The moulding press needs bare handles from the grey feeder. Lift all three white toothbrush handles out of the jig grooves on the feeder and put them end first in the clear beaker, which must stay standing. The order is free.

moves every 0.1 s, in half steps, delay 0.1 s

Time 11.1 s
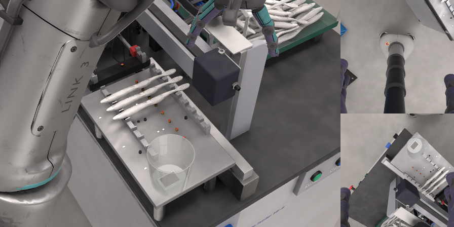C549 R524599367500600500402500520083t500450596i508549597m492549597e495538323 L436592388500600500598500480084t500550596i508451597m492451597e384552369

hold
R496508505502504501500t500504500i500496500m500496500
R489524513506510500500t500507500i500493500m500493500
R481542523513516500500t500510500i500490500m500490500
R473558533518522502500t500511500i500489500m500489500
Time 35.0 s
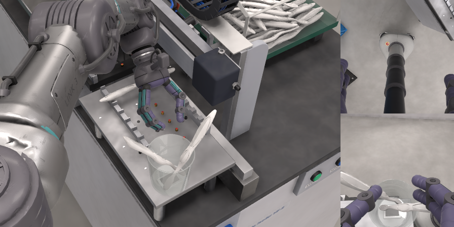C549 R505648381533565431414490450027t500480596i508519597m492519597e480593363 L436592389500600500598500480084t500550596i508451597m492451597e384552369

R463500551547550500500t500504500i500496500m500495500
R462502548547550498500t500505498i500496499m500497499
R462502548547550498500t500501500i500499500m500499500
R462502548546550497500t500501500i500499500m500499500
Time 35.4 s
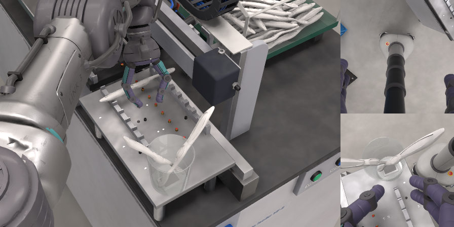C549 R496649391511586450402503483020t500484595i508515596m492516596e481589363 L436592389500600500598500480084t500550596i508451597m492451597e384552369

R465506545545550499500t500505499i500496499m500496499
R468512542547550500500t500501500i500499500m500499500
R477522541547552498500t500503500i500498500m500498500e485468499
R485532537547552498500t500498501i500501501m500501501
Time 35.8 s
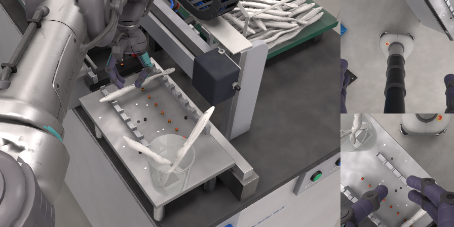C549 R489651402499598481402503522016t500486595i508513596m492514596e479581363 L436592389500600500598500480084t500550596i508451597m492451597e384552369

R490538535547550498500
R492542533547550498500
R494544534547550498500
R494546534547550498500
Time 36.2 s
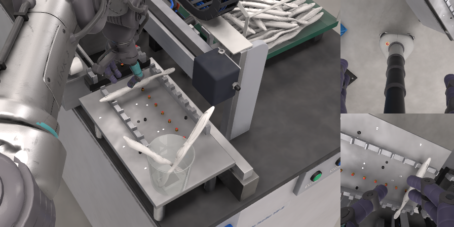C549 R487660410500599516418491556018t500485596i508514597m492515597e477581363 L436592389500600500598500480084t500550596i508451597m492451597e384552369

R492546533547550498500
R493544532546548497500
R495536526537540498500
R495526520529528497500
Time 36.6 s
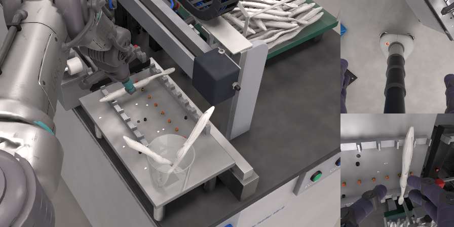C549 R486668416511590543439472574018t500485596i508514597m492515597e473587364 L436592389500600500598500480084t500550596i508451597m492451597e384552369

R496514511515516499500
hold
hold
hold
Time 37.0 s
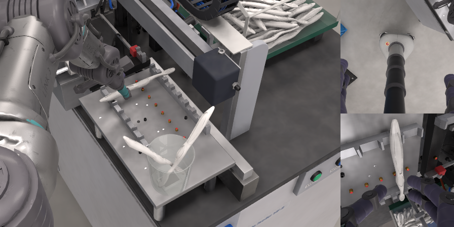C549 R485672419518584552449463578018t500485596i508514597m492515597e469592364 L436592389500600500598500480084t500550596i508451597m492451597e384552369

R499518508
R498538516
R498548518
R494546517
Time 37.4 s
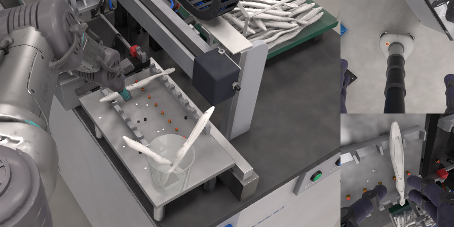C549 R485676421518584552449463578018t500485596i508514597m492515597e468599363 L436592389500600500598500480084t500550596i508451597m492451597e384552369

R492534512
R492520506502498501500
R495508502
hold
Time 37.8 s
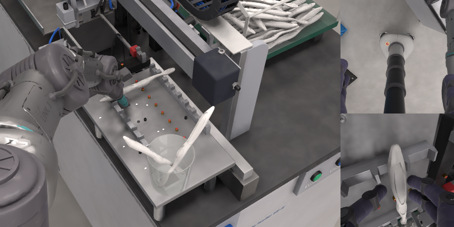C549 R484684424517583552449462577018t500485596i508514597m492515597e468613359 L436592389500600500598500480084t500550596i508451597m492451597e384552369

R500500500
Rt500502500i500498500m500498500
Rt500505500i500494500m500495500
Rt500505500m500495500
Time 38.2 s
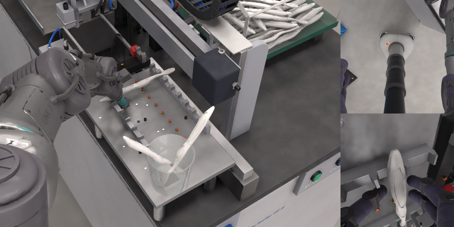C549 R484684424517583553449462577015t500486596i508513597m492514597e469613359 L436592389500600500598500480084t500550596i508451597m492451597e384552369

Rt500505500i500494500m500495500
Rt500502500i500494500m500498500
Rt500504499i500497499m500497499
Rt500509496i500493497m500493497
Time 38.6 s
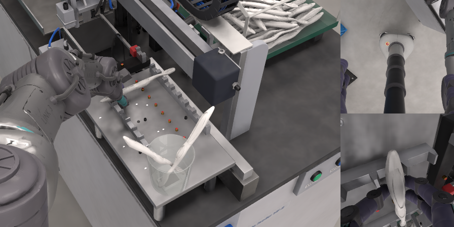C549 R484684424517583553449462577010t500488597i508509598m492511597e469613359 L436592389500600500598500480084t500550596i508451597m492451597e384552369

Rt500514493i500490494m500489495
Rt500515492i500489494m500489495
Ri500489495m500488495
Rt500514494
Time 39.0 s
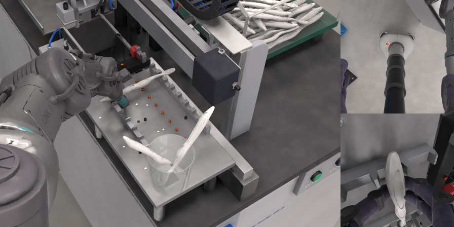C549 R484684424518583553449462577008t500490596i508508597m492510596e469613359 L436592389500600500598500480084t500550596i508451597m492451597e384552369

hold
hold
R501486498
R499468496498500499500
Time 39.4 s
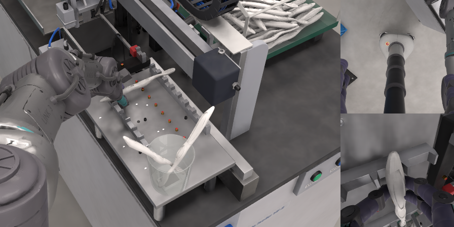C549 R484683424518583553449462577008t500490596i508508597m492510597e468611359 L436592389500600500598500480084t500550596i508451597m492451597e384552369

R488446485496500501500
R476430470490498503500
R471416456482494509500
R473408444471492515500
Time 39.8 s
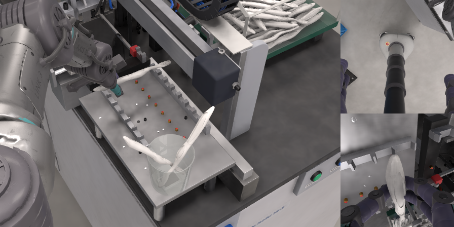C549 R480669418514587547448466579008t500490596i508508597m492510597e466589364 L436592389500600500598500480084t500550596i508451597m492451597e384552369

R488404438458488521500
R506404436446486526500e519410481
R516406438439484527500e526436481
R520406437436484530500e533458484
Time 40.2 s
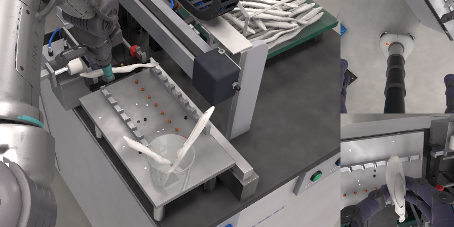C549 R479649405495599514444486581007t500490596i508508597m492510597e470568360 L436592389500600500598500480084t500550596i508451597m492451597e384552369

R528412433436484530500
R535424430437486529500
R553444423442486526500
R565466417446486526500
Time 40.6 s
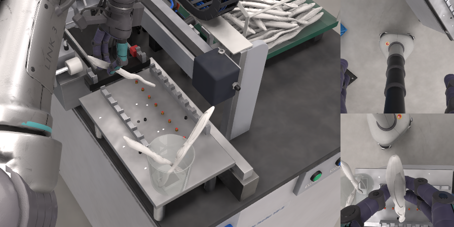C549 R486633389475592468435508576007t500490596i508508597m492510597e479565358 L436592389500600500598500480084t500550596i508451597m492451597e384552369

R563482425455488520500
R550492441467492516500
R529496466480496508500
R511498487
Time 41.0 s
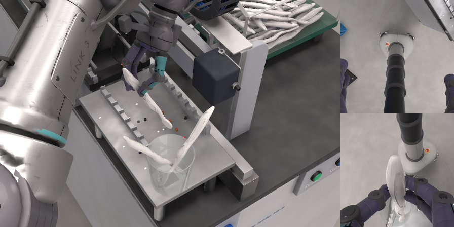C549 R496630376468577445429518568007t500490596i508508597m492510597e488569357 L436592389500600500598500480084t500550596i508451597m492451597e384552369

R503500497
R500500500500500500500
hold
R498502499
R500518500497502501500
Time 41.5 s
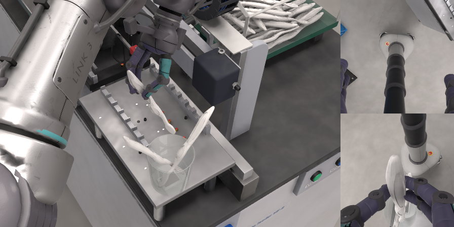C549 R497630376468577444429519568007t500490596i508508597m492510597e488569358 L436592389500600500598500480084t500550596i508451597m492451597e384552369

R501540503494502504500
R503564503494502504500
R506582502497502503500
R506580502
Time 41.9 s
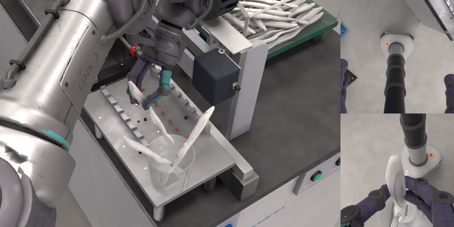C549 R497640377465574442429520568007t500490596i508508597m492510597e491581360 L436592389500600500598500480084t500550596i508451597m492451597e384552369

R504568501
R502546501
R501526498t500512494i500491496m500490496
R500510500t500505498i500496499m500496499
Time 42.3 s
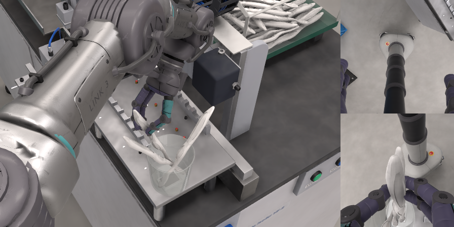C549 R498653377465573442429520568008t500490596i508508597m492510597e492592360 L436592389500600500598500480084t500550596i508451597m492451597e384552369

Rt500499500i500501500m500501500
hold
Rt500499500m500501500
Ri500501500
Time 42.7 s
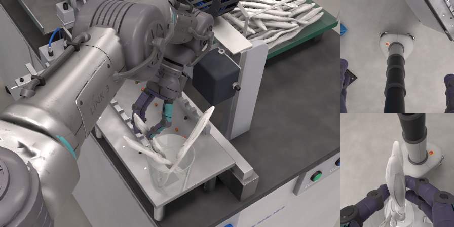C549 R498654377465574442429520568011t500489596i508510597m492512597e492593360 L436592389500600500598500480084t500550596i508451597m492451597e384552369

Rt500498500i500502500m500502500
Rt500494500i500507500m500505500
Rt500492500i500508500m500507500
Rt500494500
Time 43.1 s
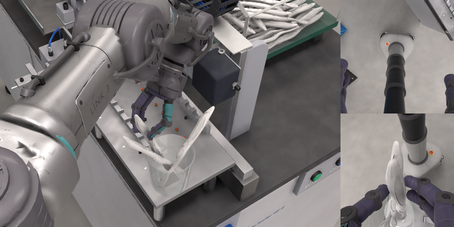C549 R498654377465574442429520568017t500485596i508513597m492515597e492592360 L436592389500600500598500480084t500550596i508451597m492451597e384552369

Rm500503500
hold
hold
hold
R504484506t500498500i500502500m500502500
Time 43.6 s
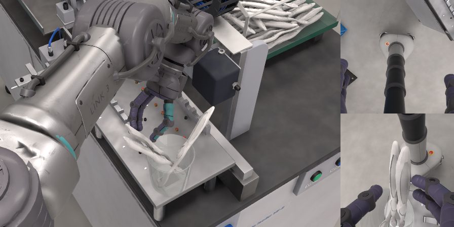C549 R498654377465574442429520568026t500481596i508518597m492519597e492592360 L436592389500600500598500480084t500550596i508451597m492451597e384552369

R507466511t500497500i500503500
R501446503
R492432487
R484432473e480408497
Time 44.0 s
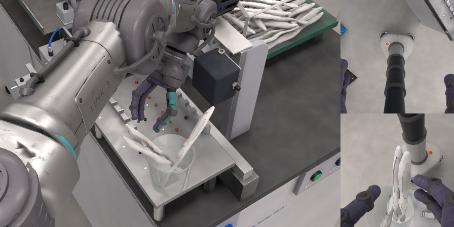C549 R499645378465574442429519568031t500478596i508521597m492521597e492583360 L436592389500600500598500480084t500550596i508451597m492451597e384552369

R482446468
R486470478
hold
hold
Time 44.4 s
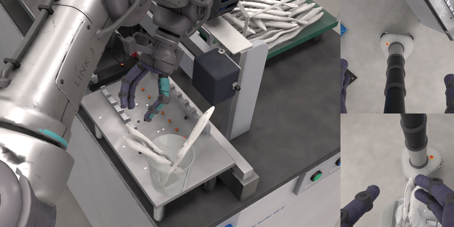C549 R495636373465574442430519568032t500478596i508521597m492521597e488572358 L436592389500600500598500480084t500550596i508451597m492451597e384552369

hold
hold
hold
hold
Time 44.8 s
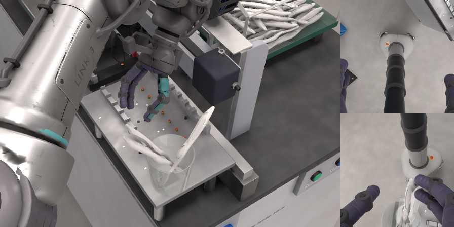C549 R496636373465574442429520568032t500478596i508521597m492521597e488572358 L436592389500600500598500480084t500550596i508451597m492451597e384552369

hold
hold
hold
hold
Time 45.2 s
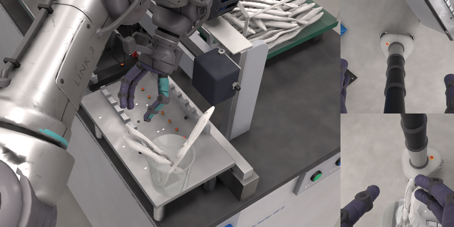C549 R496636373465574442429520568032t500478596i508521597m492521597e488572358 L436592389500600500598500480084t500550596i508451597m492451597e384552369

done
